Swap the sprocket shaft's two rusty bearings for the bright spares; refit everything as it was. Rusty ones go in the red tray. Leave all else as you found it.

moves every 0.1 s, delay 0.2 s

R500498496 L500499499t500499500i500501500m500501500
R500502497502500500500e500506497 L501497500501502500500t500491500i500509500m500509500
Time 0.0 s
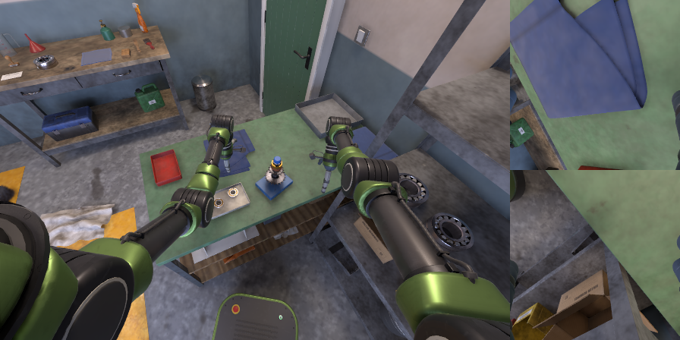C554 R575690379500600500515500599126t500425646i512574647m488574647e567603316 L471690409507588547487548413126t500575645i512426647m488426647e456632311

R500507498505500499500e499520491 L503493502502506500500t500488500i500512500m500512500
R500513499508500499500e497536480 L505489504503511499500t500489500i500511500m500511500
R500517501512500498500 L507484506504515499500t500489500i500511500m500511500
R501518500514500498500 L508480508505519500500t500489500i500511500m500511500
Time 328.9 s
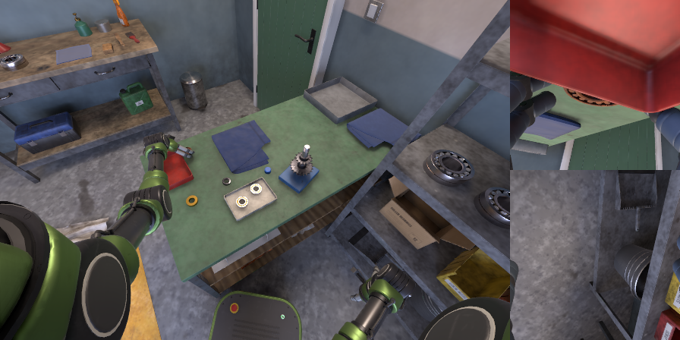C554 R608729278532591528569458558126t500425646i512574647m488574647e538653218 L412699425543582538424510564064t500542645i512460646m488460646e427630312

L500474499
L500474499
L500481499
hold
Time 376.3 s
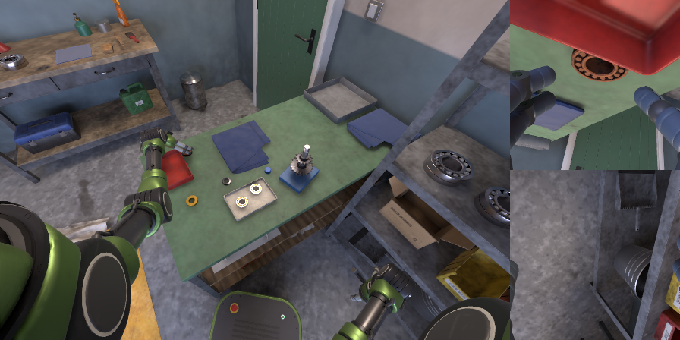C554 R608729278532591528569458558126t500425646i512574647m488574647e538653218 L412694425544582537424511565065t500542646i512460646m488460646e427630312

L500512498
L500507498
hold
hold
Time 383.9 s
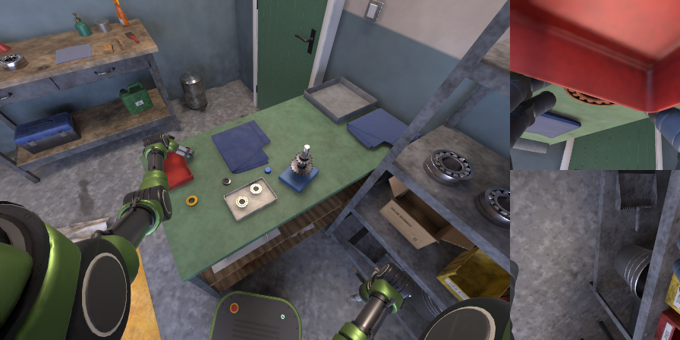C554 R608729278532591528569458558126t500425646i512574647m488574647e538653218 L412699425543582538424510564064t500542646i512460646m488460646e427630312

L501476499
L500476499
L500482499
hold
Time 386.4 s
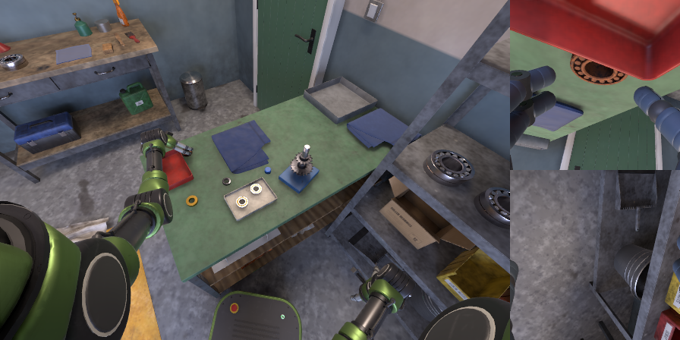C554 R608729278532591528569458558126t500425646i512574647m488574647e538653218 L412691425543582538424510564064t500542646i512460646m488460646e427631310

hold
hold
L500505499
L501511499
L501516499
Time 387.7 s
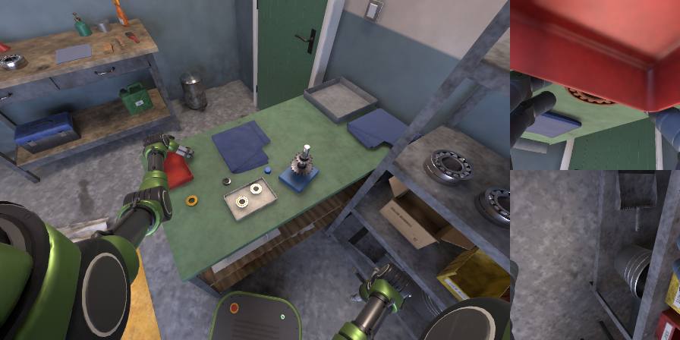C554 R608729278532591528569458558126t500425646i512574647m488574647e538653218 L412699424543582538424511564064t500542646i512460646m488460646e427630312

L501491499
L501482499
L501476499
L501476499
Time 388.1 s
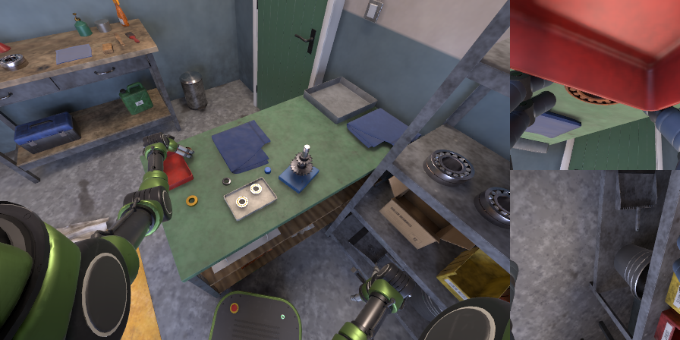C554 R608729278532591528569458558126t500425646i512574647m488574647e538653217 L412697424543582538424510564064t500542646i512460646m488460646e427630311

L500482499
hold
L500496499
hold
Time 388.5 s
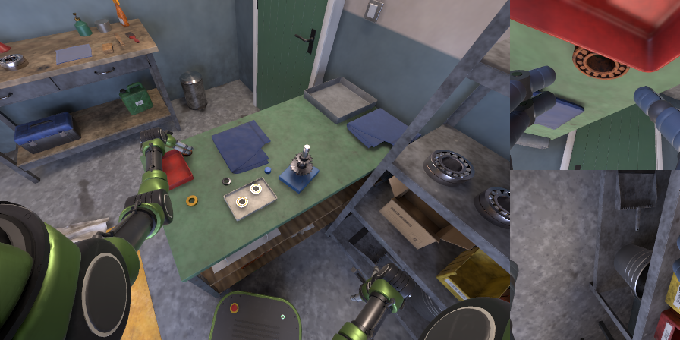C554 R608729278532591528569458558126t500425646i512574647m488574647e538653218 L412691425543582538424510564064t500542646i512460646m488460646e428632310

hold
L501505499
L500511499499500500500
L500516498
L500517499
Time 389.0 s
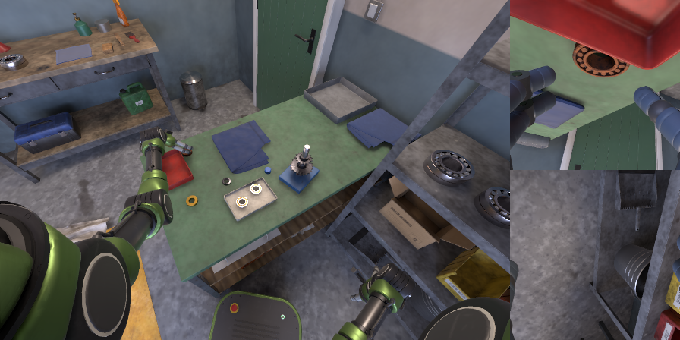C554 R608729278532591528569458558126t500425646i512574647m488574647e538653218 L412693424543582538424511564064t500542646i512460646m488460646e427631311

L500515498
L501512499
L501507498
hold
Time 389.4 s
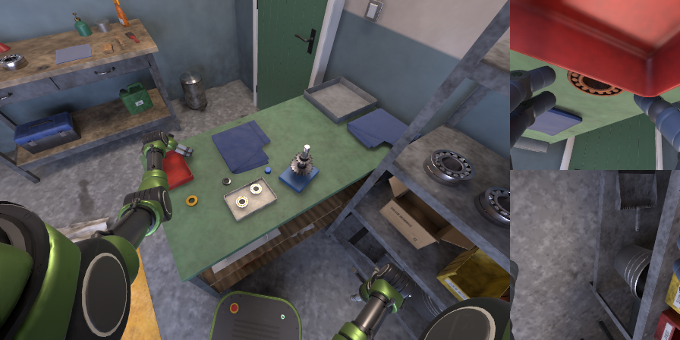C554 R608729278532591528569458558126t500425646i512574647m488574647e538653217 L412697424544582537424511564064t500542646i512460646m488460646e427630312

hold
hold
L500491499
L500483499
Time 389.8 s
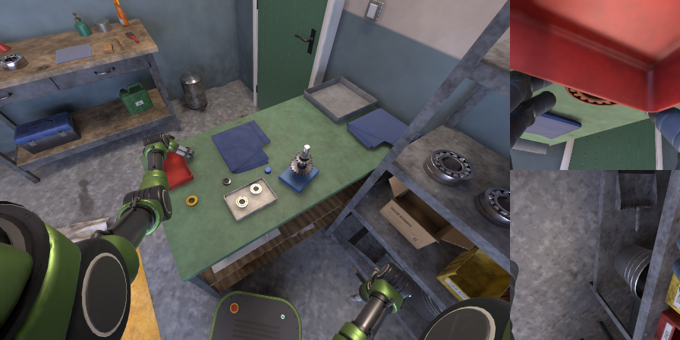C554 R608729278532591528569458558126t500425646i512574647m488574647e538653218 L412699424543582537424511564065t500542646i512460646m488460646e427630312

L500476500
L500476499
L501482499
hold
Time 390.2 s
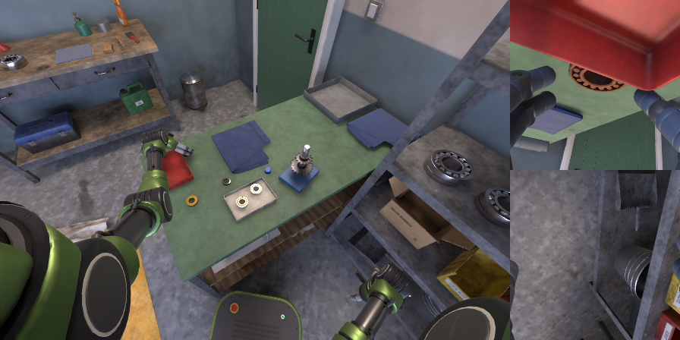C554 R608729278532591528569458558126t500425646i512574647m488574647e538653218 L412692424543582537424511564065t500542646i512460646m488460646e427631311

hold
hold
hold
hold
hold
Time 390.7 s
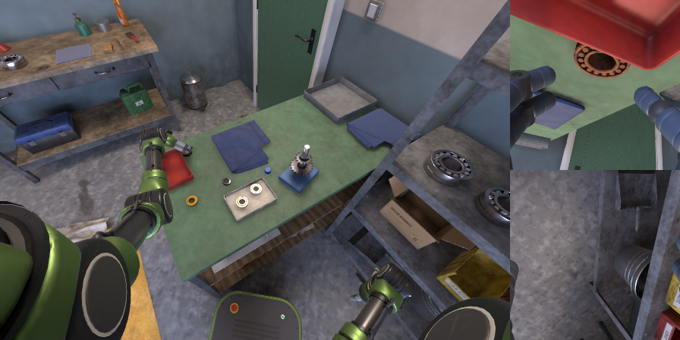C554 R608729278532591528569458558126t500425646i512574647m488574647e538653218 L412691424543582537424511564065t500542646i512460646m488460646e427631311

L500498499
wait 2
L500505499
L500511499
L501517499501500500500
L501517499
L501515499
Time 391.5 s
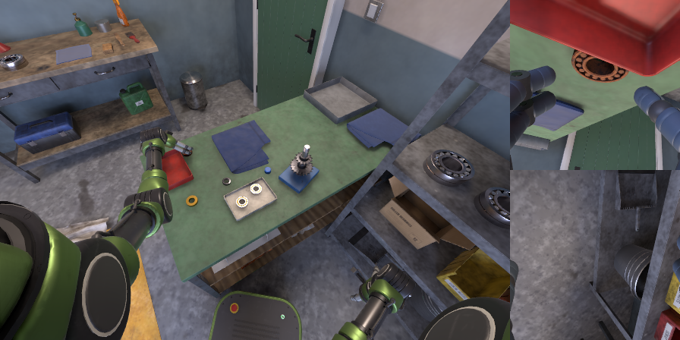C554 R608729278532591528569458558126t500425646i512574647m488574647e538653218 L412695425543582538424511564065t500542646i512460646m488460646e427631311

L500512499
hold
hold
hold
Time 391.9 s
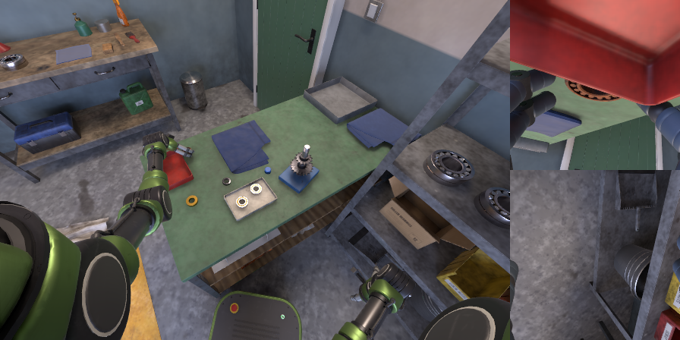C554 R608729278532591528569458558126t500425646i512574647m488574647e538653218 L412699425544582538424511564065t500542646i512460646m488460646e427630312

hold
L501491499
L501483499
L501477498
L501477498
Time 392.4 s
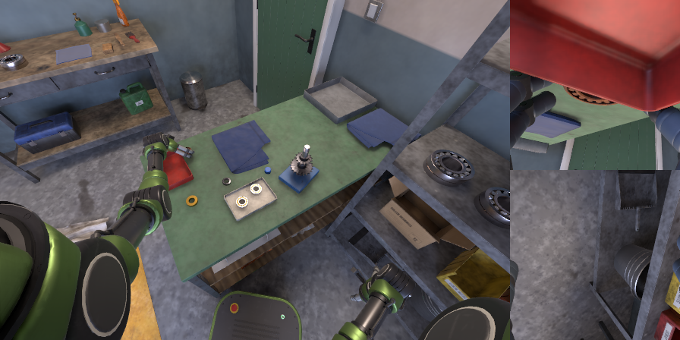C554 R608729278532591528569458558126t500425646i512574647m488574647e538653217 L412698425543582538424511564065t500542646i512460646m488460646e427630312

L501483498
L500490499
hold
L500498499
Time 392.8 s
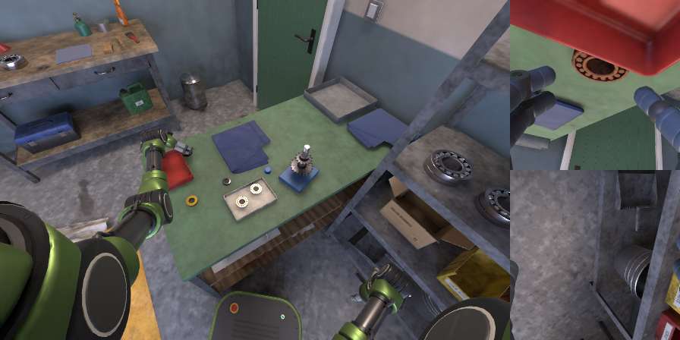C554 R608729278532591528569458558126t500425646i512574647m488574647e538653218 L412691424543582538424511564065t500542646i512460646m488460646e428632310

hold
hold
L501505499
L501511499
L501516499
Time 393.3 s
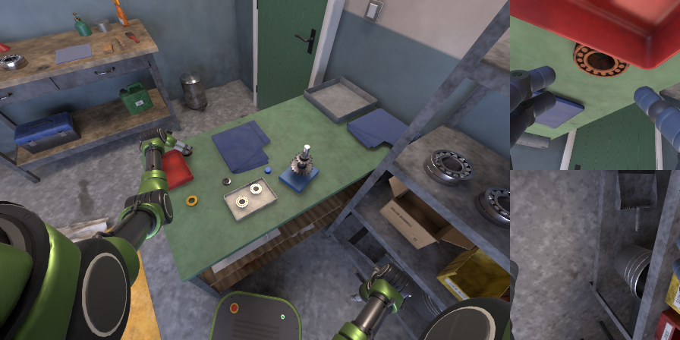C554 R608729278532591528569458558126t500425646i512574647m488574647e538653218 L412692424543582538424511564065t500542646i512460646m488460646e427632310

L500517499
L500515499
L500512499
L500507499
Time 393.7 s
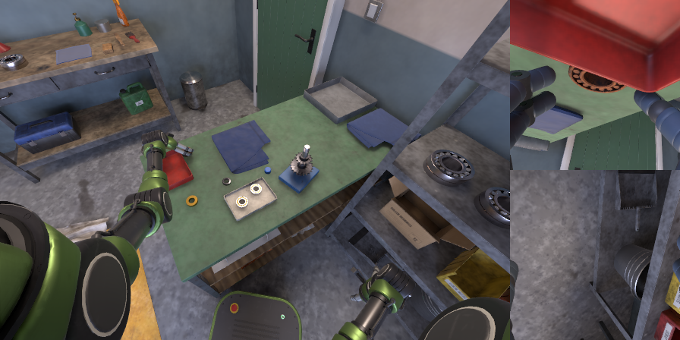C554 R608729278532591528569458558126t500425646i512574647m488574647e538653218 L412697424544582538424511564065t500542646i512460646m488460646e427630311

hold
hold
hold
L501491499
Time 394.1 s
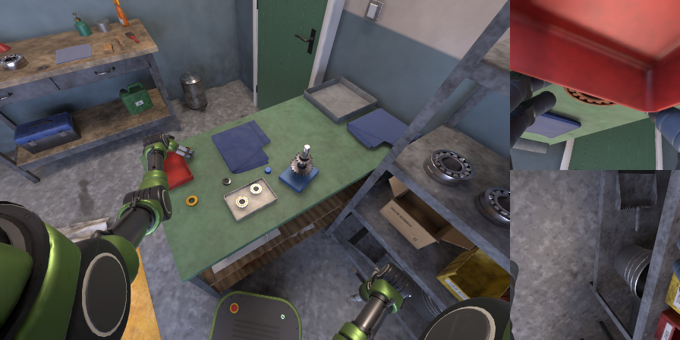C554 R608729278532591528569458558126t500425646i512574647m488574647e538653218 L412699425543582538424511564065t500542646i512460646m488460646e427630312

L501482499
L501476499
L501476498
L500483499
L500490499
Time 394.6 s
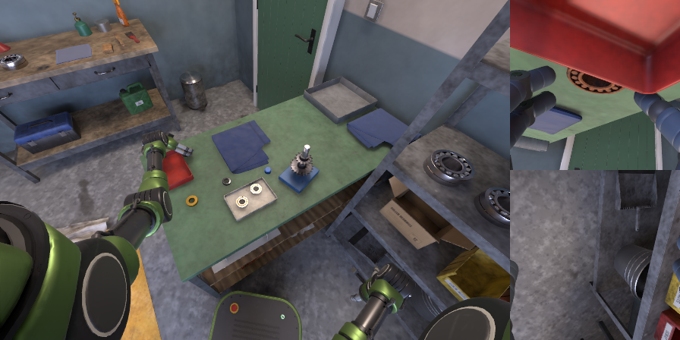C554 R608729278532591528569458558126t500425646i512574647m488574647e538653218 L412693424543582538424511564065t500542646i512460646m488460646e427631311

hold
hold
hold
L501505499
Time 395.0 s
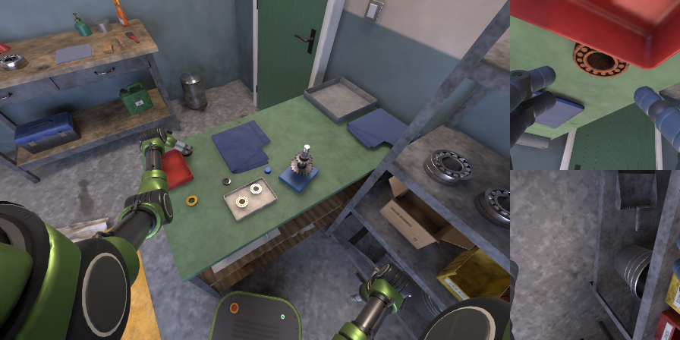C554 R608729278532591528569458558126t500425646i512574647m488574647e538653218 L412691424543582538424511564065t500542646i512460646m488460646e427631310

L501512499
L501517499
L501517499
L501515499
